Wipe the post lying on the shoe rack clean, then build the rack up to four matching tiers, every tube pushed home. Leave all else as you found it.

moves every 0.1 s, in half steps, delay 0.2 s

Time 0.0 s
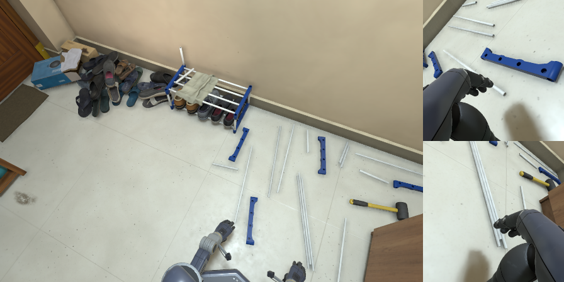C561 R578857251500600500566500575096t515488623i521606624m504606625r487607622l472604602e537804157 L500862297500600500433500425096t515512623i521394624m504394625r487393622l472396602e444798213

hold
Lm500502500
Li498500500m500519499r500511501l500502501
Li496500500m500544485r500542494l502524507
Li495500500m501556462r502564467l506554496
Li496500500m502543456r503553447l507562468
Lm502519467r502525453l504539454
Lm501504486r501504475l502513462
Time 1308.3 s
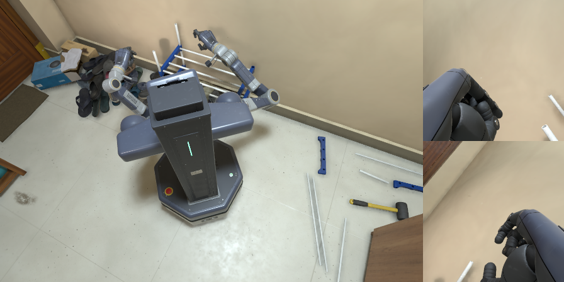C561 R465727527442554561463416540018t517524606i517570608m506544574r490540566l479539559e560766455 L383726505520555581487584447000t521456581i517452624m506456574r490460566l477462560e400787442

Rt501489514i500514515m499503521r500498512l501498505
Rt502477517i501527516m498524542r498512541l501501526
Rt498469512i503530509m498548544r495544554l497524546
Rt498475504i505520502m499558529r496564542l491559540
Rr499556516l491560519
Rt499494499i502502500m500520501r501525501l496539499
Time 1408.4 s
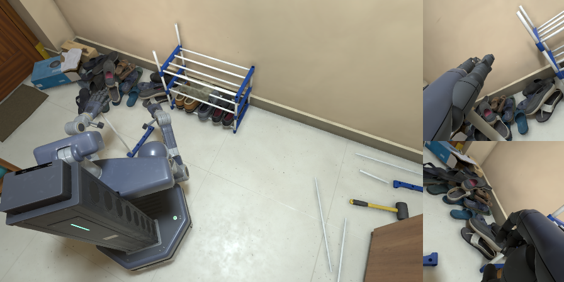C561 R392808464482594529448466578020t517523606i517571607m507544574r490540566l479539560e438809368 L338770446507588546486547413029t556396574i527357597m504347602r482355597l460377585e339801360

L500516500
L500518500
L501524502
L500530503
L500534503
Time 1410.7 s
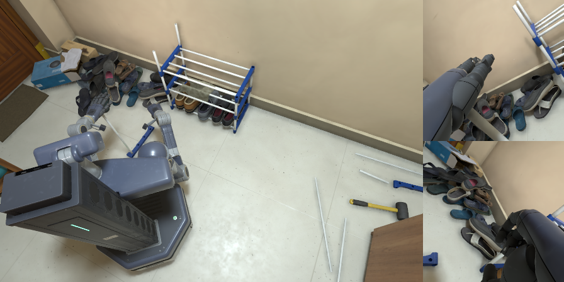C561 R392809464482594529448466578020t517523606i517571607m507544574r490540566l479539560e438809368 L338774446507589545486546412029t556396574i527357597m504347602r482355597l460377585e338803357

L464428492516502498500
L450428490522502496500
L440430487525502493500
L436428486526502495500
L435430487526502495500
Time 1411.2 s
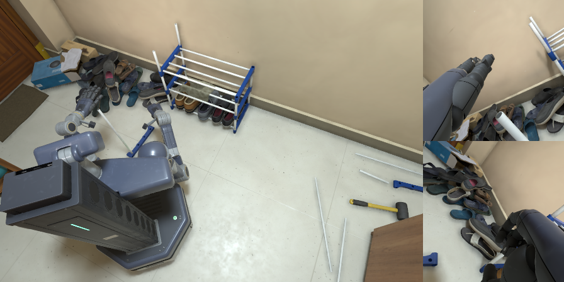C561 R392808464482594529448466578020t517523606i517571607m507544574r490540566l479539560e438810368 L330757445510583555486556418029t556396574i527357597m504347602r482355597l460377585e338797367

L435430487528502494500
L435430487528502494500
L438434487526502495500e475472529
L442440489523502497500e476472528
L457454493518502497500
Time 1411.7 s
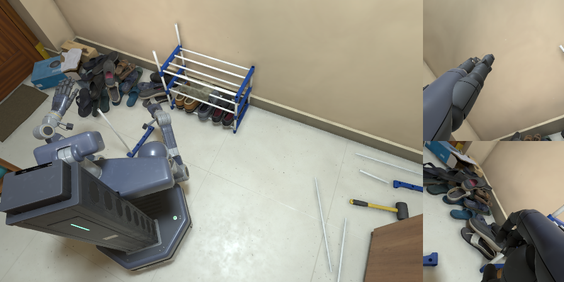C561 R392808464482594529448466578020t517523606i517571607m507544574r490540566l479539560e438809368 L313737443515566574488575436029t556396574i527357597m504347602r482355597l460377585e330791375

L472470493512502496500
L488486497
L496496498503500500500
hold
hold
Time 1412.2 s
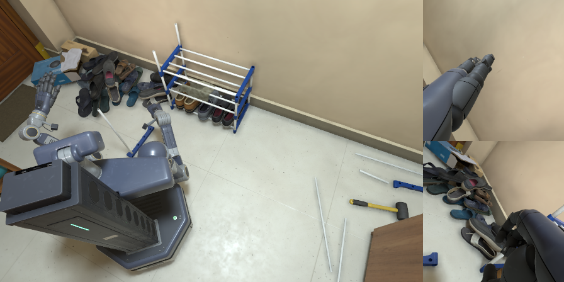C561 R392808464482594529448466578020t517523606i517571607m507544574r490540566l479539560e438809368 L303726441518554582489584447029t556396574i527357597m504347602r482355597l460377585e325786380

B500499499
B497493495
L502498499 B492481487
B486468477
B480458469
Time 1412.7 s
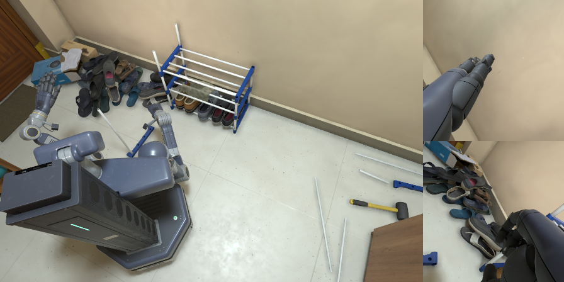C561 R394808464482594529448466579020t517523606i517571607m507544574r490540566l479539560e440809368 L304726442518554582489584448029t556396574i527357597m504347602r482355597l460377585e326786380

B477451465
B476448463
B476448462
B478452464
B481459470
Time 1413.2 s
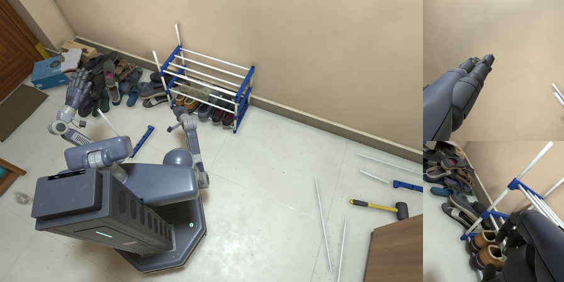C561 R436808457485594531458466584020t517523606i517571607m507544574r490540566l479539560e470809356 L344725445528554580482584449029t556396574i527357597m504347602r482355597l460377585e359786382

B486470478
B492483487
B497492494
B498489493
B496476484
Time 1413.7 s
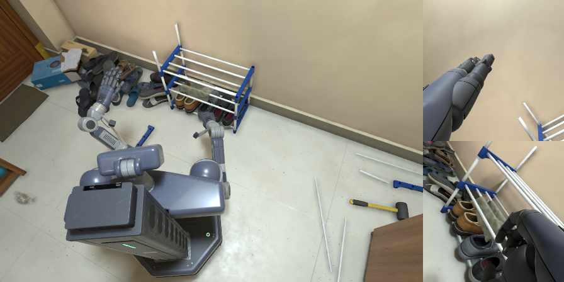C561 R471808448488594532467466588020t517523606i517571607m507544574r490540566l479539560e495809344 L379725445535554577477584451029t556396574i527357597m504347602r482355597l460377585e387786381

B493462475
B490451468
B488445463
B487443461
B488444462
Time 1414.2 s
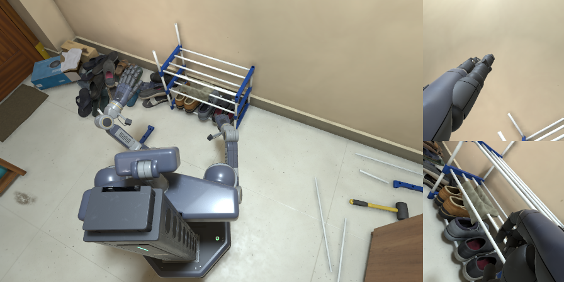C561 R497808442491594533473466590020t517523606i517571607m507544574r490540566l479539560e513809337 L404726447541554574474584453029t556396574i527357597m504347602r482355597l460377585e408786382

B489449466
B491458472
B494470479
B497484488
hold
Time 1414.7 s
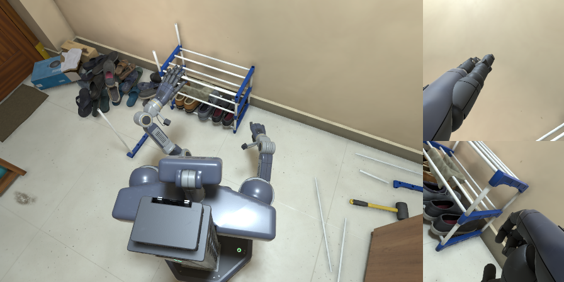C561 R543808427495594534485466593020t517523606i517571607m507544574r490540566l479539560e544809320 L452725443550554568468584457029t556396574i527357597m504347602r482355597l460377585e446786379

hold
hold
hold
hold
hold
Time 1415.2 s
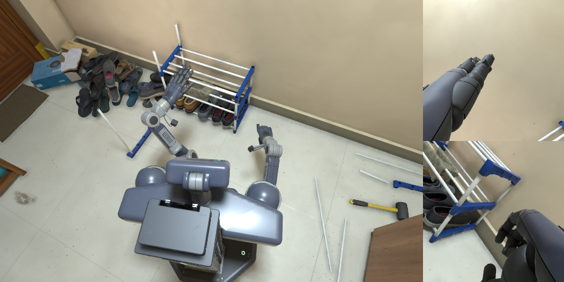C561 R549808424496594534487466593020t517523606i517571607m507544574r490540566l479539560e549809317 L458726443552554567467584458029t556396574i527357597m504347602r482355597l460377585e452786378

R515504496500504500500t501504500i500496501
R534510495498510501500t500503500i500498500r500500499
R558518494497520502500t501509497i501492497m500500497r500500498l500501498
R577524492497526502500t500500499i500498499m499500500r500501500l500501500
R589530488497530502500t500506498i501492498m500500498r500501498l500500498
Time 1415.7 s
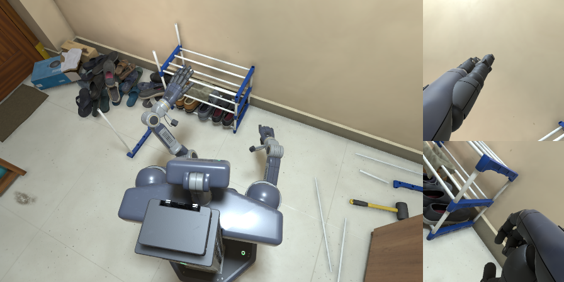C561 R553810423497594533491466594016t517525606i517569608m507544574r490540566l479539560e548810317 L458726442552554567467584458029t556396574i527357597m504347602r482355597l460377585e452786378

R593532487497532502500t500498502i500502502m500500502r500500501l500500501
R595532486495532504500t500502500i500497500m501500500r500500499l500499500
R595532483495532504500t500497502i499504502m500500502r500500501l500500501
R591532474497532502500
R586534465497530502500t500498501
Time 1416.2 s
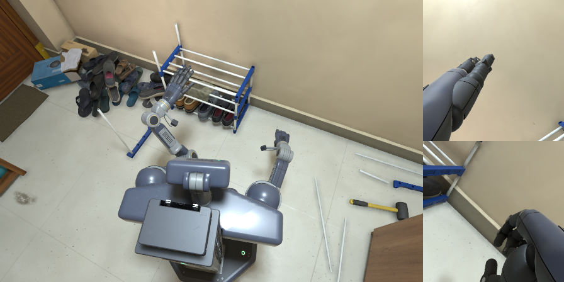C561 R577818420503595530518470594010t517529606i518565607m507543574r490540565l479539559e547810315 L458726442552554567467584458029t556396574i527357597m504347602r482355597l460377585e452786378

R587536459497530502500
R585536456495530504500
R582538453495530504500
R581538451496530501500
R576538448496530501500
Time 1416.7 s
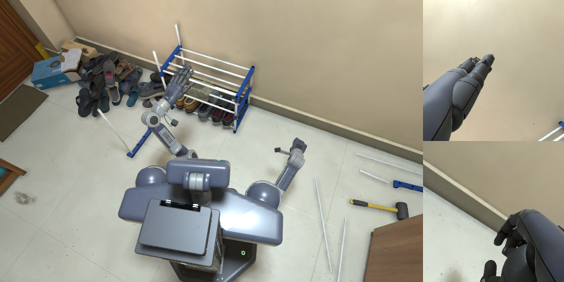C561 R602828411507597525546475585013t517527607i517567608m506543575r490540566l479539559e547810314 L459726442552554567467584458029t556396574i527357597m504347602r482355597l460377585e452786378

R571538441495530504500
R565540433495530504500e500500490
R561542431495530504500
R560542430495528504500
R558542428495528504500
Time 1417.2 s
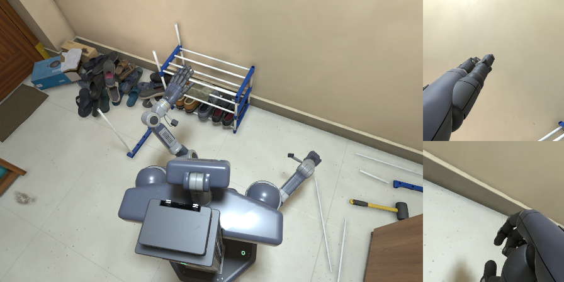C561 R623839395510598518569480570013t517527607i517567608m506543575r490540566l479539559e547810313 L459726442552554567467584458029t556396574i527357597m504347602r482355597l460377585e452786378

R552542426495528504500
R546542422495528504500
R538544418495528504500
R533546415495528504500
R529546413496528505500
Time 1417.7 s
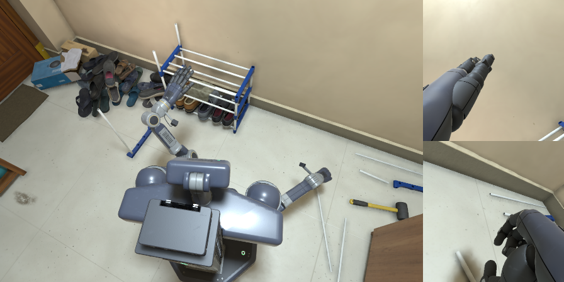C561 R638852374510599511586486549013t517527607i517567608m506543575r490540566l479539559e547810312 L459726442552554567467584458029t556396574i527357597m504347602r482355597l460377585e452786378

R528546414496528505500
R522548413496526505500
R515548414496526505500
R505548411495526506500
R499548413495526506500
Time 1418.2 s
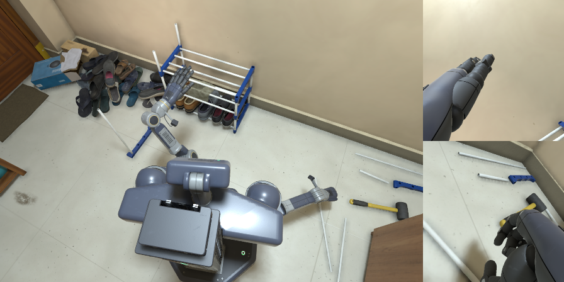C561 R646865350507600505596492526013t517527607i517567608m506543575r490540566l479539559e546810311 L459726442552554567467584458029t556396574i527357597m504347602r482355597l460377585e452786378

R496548415496526505500
R496544422496522505500
R497532440498516504500
R498518461498512501500
R498508481
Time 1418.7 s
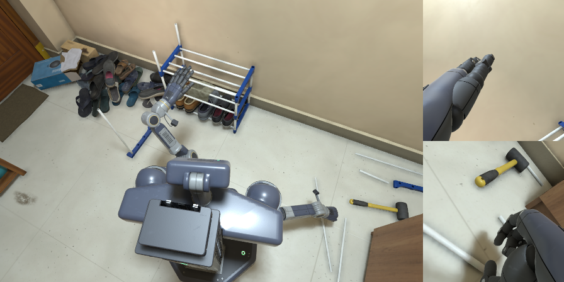C561 R646879327501600501600499502013t517527607i517567608m506543575r490540566l479539559e545810311 L459726442552554567467584458029t556396574i527357597m504347602r482355597l460377585e452786378

hold
R500500500
hold
R501500502
R503510500
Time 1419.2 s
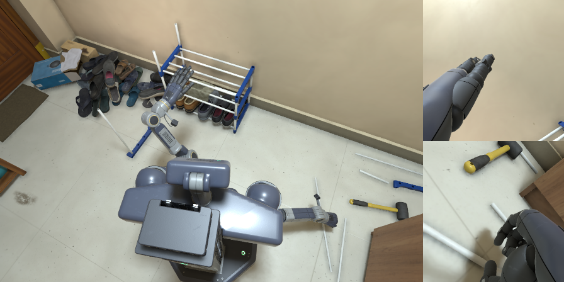C561 R646882321500600500600500497013t517527607i517567608m506543575r490540566l479539559e545810311 L459726442552554567467584458029t556396574i527357597m504347602r482355597l460377585e452786378

R503524500498500501500
R504542502
R504552502e528496497
R501548502
R500538500
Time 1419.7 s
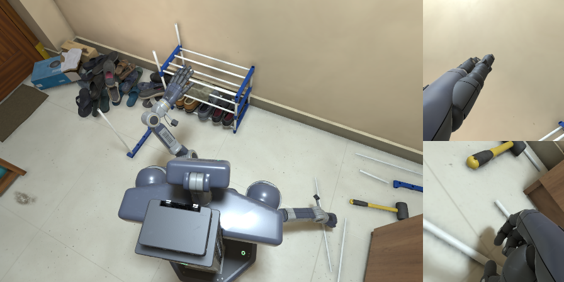C561 R646888322500600499600500497013t517527607i517567608m506543575r490540566l479539559e548810311 L459726442552554567467584458029t556396574i527357597m504347602r482355597l460377585e452786378

R500528500
R500518500
R500506500
hold
Rt500505500i500496501
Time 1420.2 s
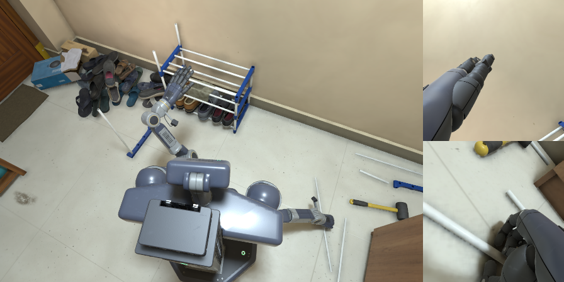C561 R647897322500600500600500497013t517527606i517566607m506543575r490540566l479539559e553809311 L459726442552554567467584458029t556396574i527357597m504347602r482355597l460377585e452786378

hold
hold
R496506501i501495500
Rt501502500
Rt500499500i500495500
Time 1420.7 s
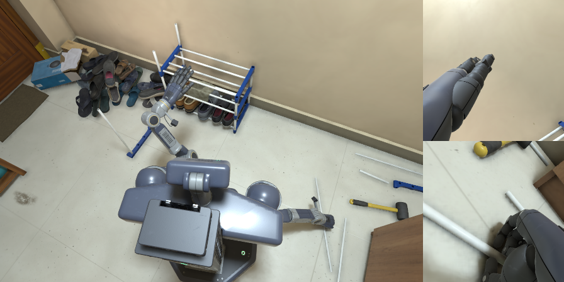C561 R647897322501600500600499497007t517532606i518563608m506543575r490540566l479539559e553809311 L459726442552554567467584458029t556396574i527357597m504347602r482355597l460377585e452786378

Rt500496500i500495500
hold
Ri500495500
hold
Ri500495500
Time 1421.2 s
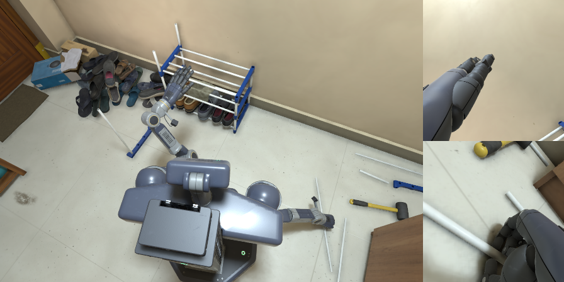C561 R647897322501600500600499497007t517529606i518559608m506543575r490540566l479539559e554809311 L458726442552554567467584458029t556396574i527357597m504347602r482355597l460377585e452786378

Ri501495500
hold
Ri500497500
Rt501508497i501494496m500500498r500500499l500500499
Rt502516493i503487491m500500497r500500497l501500497
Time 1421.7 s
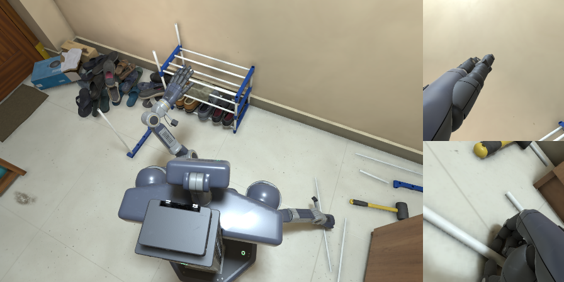C561 R648897322501600500600499497006t517528606i519555608m506543575r490540566l479539559e554809311 L458726442552554567467584458029t556396574i527357597m504347602r482355597l460377585e452786378

Rt503521489i504483487m500500497
Rt502518491i504483489m500500497r500500497
Rt502518490i504482488m500500497r500500497l501500498
Ri504481488m500500497l500500498
Ri504481487m500500497r500500497l500500498
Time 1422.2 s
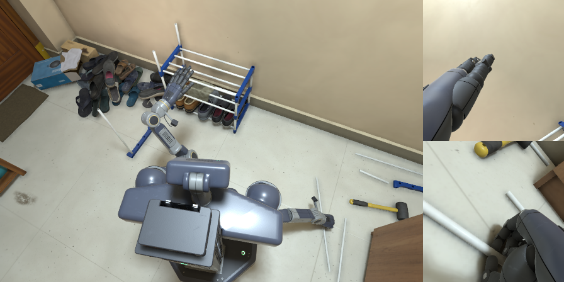C561 R647897322501600500600499497000t518534605i519554607m507544571r490540562l479539557e554809311 L458726442552554567467584458029t556396574i527357597m504347602r482355597l460377585e452786378

Rm500500497r500500497l500500498
hold
R496500498m500500497r500501497l500501498
R496490498
R496472501
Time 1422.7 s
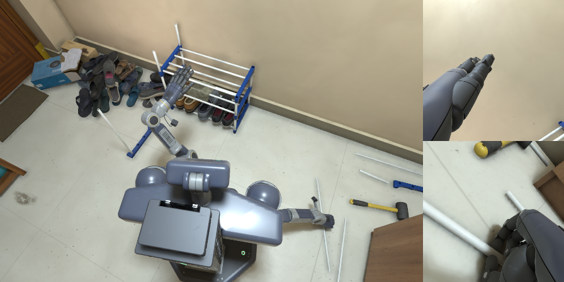C561 R647897322501600500600499497000t518534606i519555608m507544566r491540559l479539553e553809311 L458726442552554567467584458029t556396574i527357597m504347602r482355597l460377585e452786378

R500448507502500499500i504479485m500501498r499501499l500501499
R501440522506500498500
R504440545510498497500
R504442568514494495500t501516490r500502499l500501499
R504444582517494492500
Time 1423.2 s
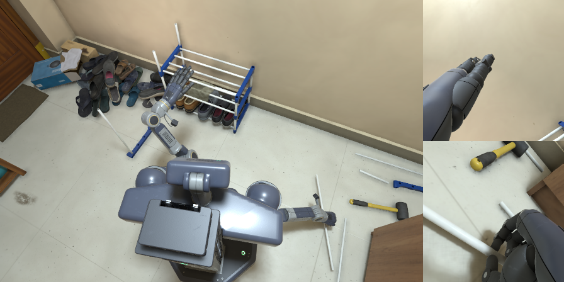C561 R647887325501600502600499497000t518534606i519555608m507545563r490542556l478541552e548810311 L459726442552554567467584458029t556396574i527357597m504347602r482355597l460377585e452786378

R503448590520494493500
R504448592520494493500
R503446590520494493500
R500446590520492493500
R495446589521492494500
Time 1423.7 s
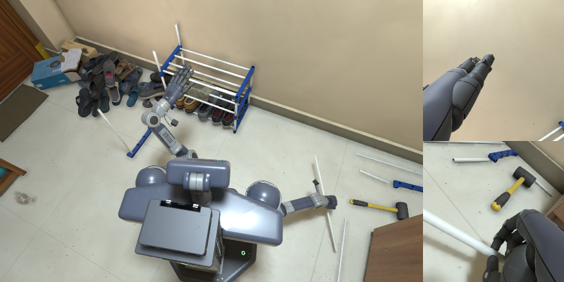C561 R648872350507598519600493502000t517535606i519555609m507545563r490543556l478542551e546810312 L459726442552554567467584458029t556396574i527357597m504347602r482355597l460377585e452786378

R485446586521492494500
R473444583520492497500
R467444583522490499500
R467444583522490499500
R464444582522490499500
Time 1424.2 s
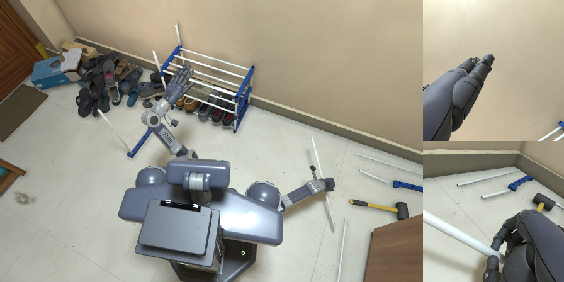C561 R644857374509592538599487508000t517535606i519555609m507545563r490543556l478542551e546810314 L459726442552554567467584458029t556396574i527357597m504347602r482355597l460377585e452786378

R463444581520490500500i505479483e506498501
R463444581521490501500
R460444576521490501500
R449444571521488501500t503516491i505480484
R442444566521486504500
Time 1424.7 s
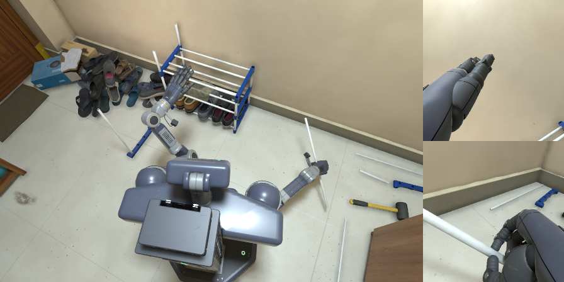C561 R634841398505583556598485514000t517535606i519555609m507545563r490543556l478542551e546810314 L459726442552554567467584458029t556396574i527357597m504347602r482355597l460377585e452786378

R437444560519486506500
R435444557519488506500
R433442558520486507500
R433442558520486507500
R433442558520486507500
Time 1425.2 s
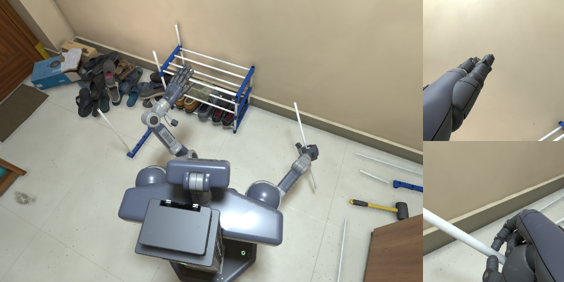C561 R617826416494571570596486523000t517534606i519555609m507545563r490543556l478542551e545810315 L459726442552554567467584458029t556396574i527357597m504347602r482355597l460377585e452786378

R431444555519486508500
R428444547518486507500
R423444538517484510500
R417444530517484512500
R415444524516484511500
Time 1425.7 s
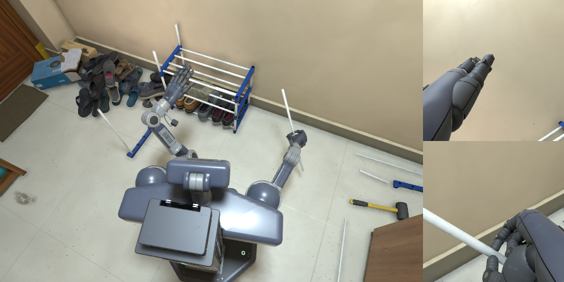C561 R597810431479557580593488533000t517534606i519555609m507545563r490543556l478542551e545810317 L459726442552554567467584458029t556396574i527357597m504347602r482355597l460377585e452786378

R414444522516482511500
R414442522517482512500
R414442522517482512500i505479483e508500504
R414444520516482511500
R416444516514482512500
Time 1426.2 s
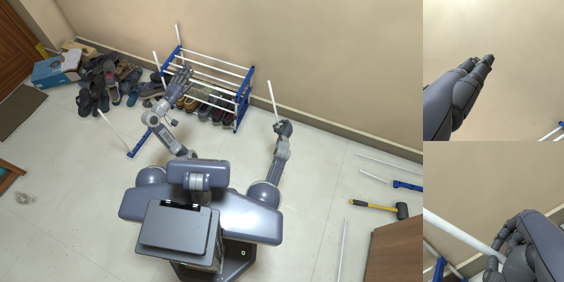C561 R572794438460541582588492547000t517534606i519555609m507545563r490543556l478542551e543810318 L458726442552554567467584458029t556396574i527357597m504347602r482355597l460377585e452786378

R413444508514480515500
R413446498514480515500
R413446488511480514500
R412446484511478514500
R413448481512478516500
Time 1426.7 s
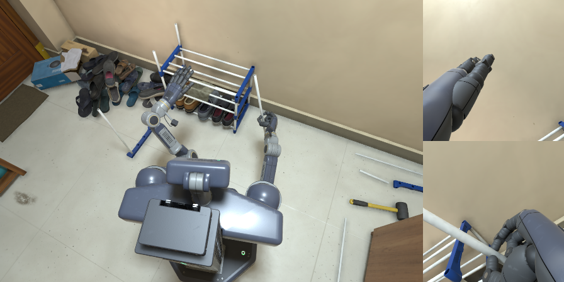C561 R548778440442524578579496561000t517534606i519554609m507545563r490543556l478542551e544810319 L458726442552554567467584458029t556396574i527357597m504347602r482355597l460377585e452786378

R411448479510478517500
R413446481509478516500
R417448483511480514500
R429456486510482513500
R449470489506486508500
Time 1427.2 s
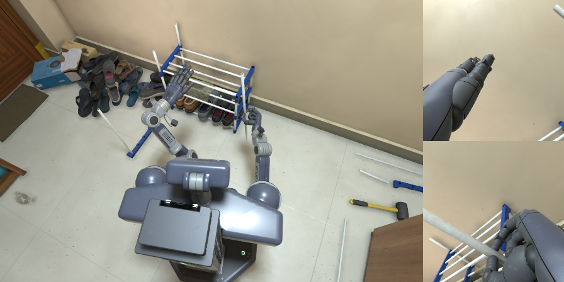C561 R523763434425507566566500575000t517534606i519554608m507545563r490543556l478542551e543810320 L458726442552554567467584458029t556396574i527357597m504347602r482355597l460377585e452786378

R471482492504492505500
R489490496
hold
hold
hold
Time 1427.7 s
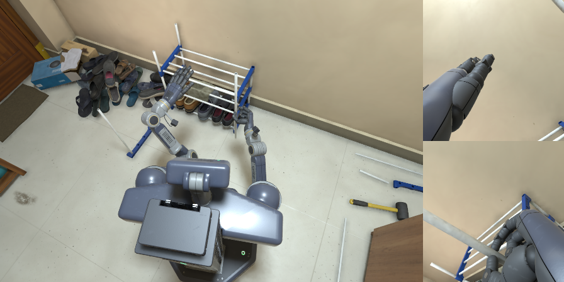C561 R513757432419500559559501581000t517534606i519554608m507545563r490543556l478542551e543810322 L458726442552554567467584458029t556396574i527357597m504347602r482355597l460377585e452786378

B500504504
R500500500 B501516515
B502531530
B502544543
B502552550
B502553551
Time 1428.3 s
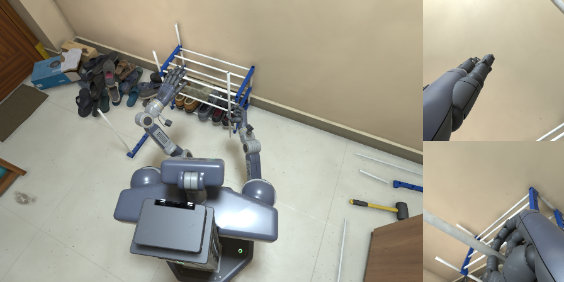C561 R501757435417500555555501583000t517534606i519554608m507545563r490543556l478542551e535810327 L446725443548554569469584456029t556396574i527357597m504347602r482355597l460377585e442786378

B502547547
Rt502515491i505479482 B502536537
B501522522
B501510510
B504512512
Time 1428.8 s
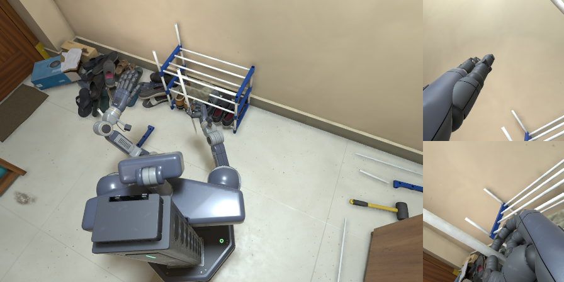C561 R450757441408500540540500592000t517534606i519554608m507545563r490543556l478542551e504810340 L394726439536553576477585452029t556396574i527357597m504347602r482355597l460377585e402786375

B508525526
B511540540
B513549548
B514552551
B514548548
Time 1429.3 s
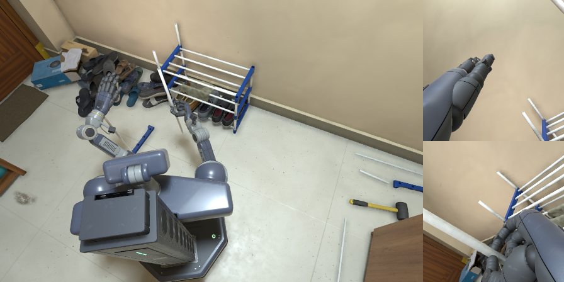C561 R426757443405500531531501595000t517534606i519554608m507545563r490543556l478542551e488810347 L371726436529554579481584450029t556396574i527357597m504347602r482355597l460377585e384786373

B511539539
B507526526
B503511511
hold
hold
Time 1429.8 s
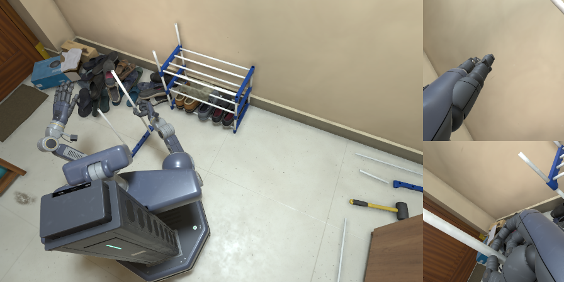C561 R379757442401501516516500599000t517534606i519554608m507545563r490543556l478542551e456810357 L326726426517553583490584447029t556396574i527357597m504347602r482355597l460377585e350786366

R490512510497502502500 L494514495497500500500 B500501501
R481528524492506503500 L484532489494502502500
R471548542489510506500 L475552484490502503500
R465562554484512509500 L474570479484502505500
R460572560482514509500t502515492 L469584476482504506500
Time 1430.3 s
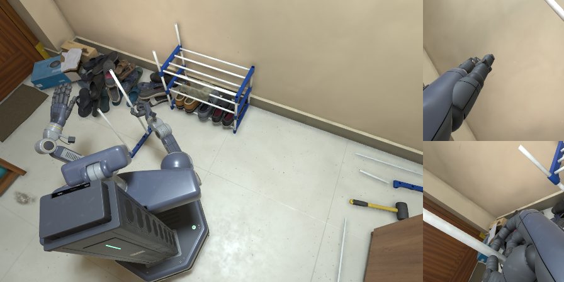C561 R376760445402499518518504598000t517534606i519554608m507545563r490543556l478542551e455810358 L323729425516555582489583446029t556396574i527357597m504347602r482355597l460377585e348788364

R458574564482516509500 L468588474482504506500
R458572564480516510500 L466590475481504504500e493526465
R458572564480514510500 L466588475481504504500e494522469
R460574566482516509500 L465588474482504506500
R460574566482516509500 L465590474480504507500
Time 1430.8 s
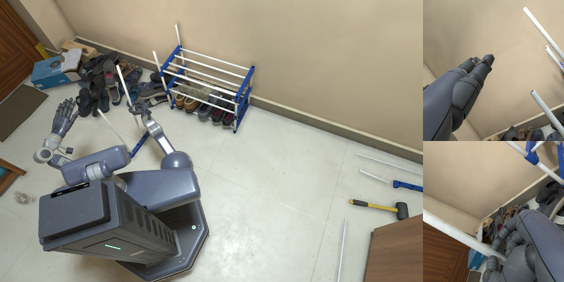C561 R365779462405495530529521593000t517534606i519554608m507545563r490543556l478542551e448808363 L315752418515569571483573433029t556396574i527357597m504347602r482355597l460377585e345796355

R460572563482514509500 L466590475479504506500
R463570558482514509500 L469590476481504504500
R473570541485512506500 L472590476482502506500
R484566522 L476588478480502507500
R493550508497504502500 L488590481479504506500
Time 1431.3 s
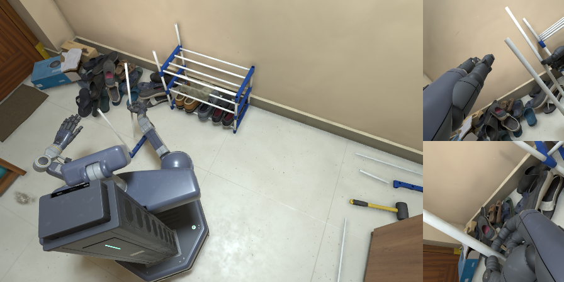C561 R355800480410493543538539584000t517534606i519554608m507545563r490543556l478542551e431803370 L305778411514581557477559422029t556396574i527357597m504347602r482355597l460377585e343802345

R497532500 L504592485479504506500
R499514498 L517594490480504507500
R503504500499500498500 L527594492480504507500
R503498500 L530594493480504507500
L530594493480504507500
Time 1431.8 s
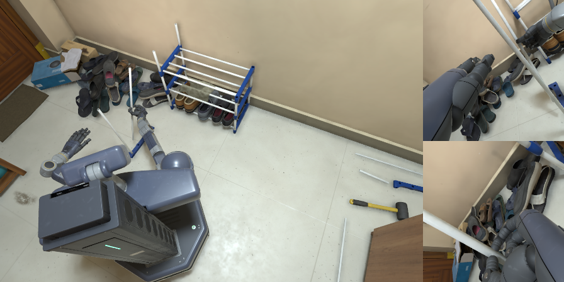C561 R352812483412493546539543581000t517534606i519554608m507545563r490543556l478542551e422800369 L304804406511591540472542414029t556396574i527357597m504347602r482355597l460377585e346807335

L530594493482504506500
L531596494481504504500
L528596494479502506500
L528594494480504507500
L528590494482504506500
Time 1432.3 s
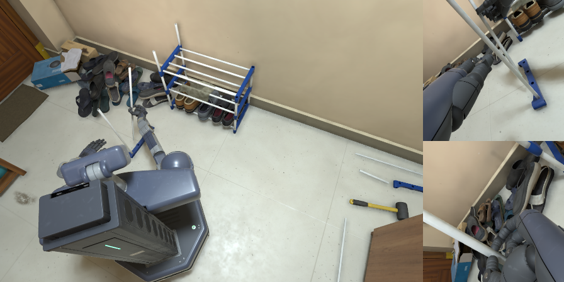C561 R352812483412494546540543581000t517534606i519554608m507545563r490543556l478542551e422800369 L312832403507597522466523409029t556396574i527357597m504347602r482355597l460377585e351810323

L525582493484502505500
L519562496488502504500
L513540498492502503500
L506518498
hold
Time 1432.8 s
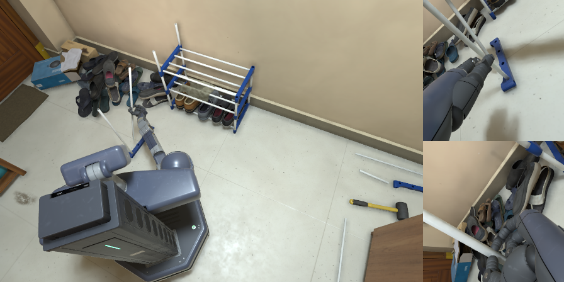C561 R352812483412494546540543581000t517534606i519554608m507545563r490543556l478542551e422800369 L318855401502600505463506407029t556396574i527357597m504347602r482355597l460377585e353811318

hold
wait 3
R503498500
L501498502
R501498502
hold
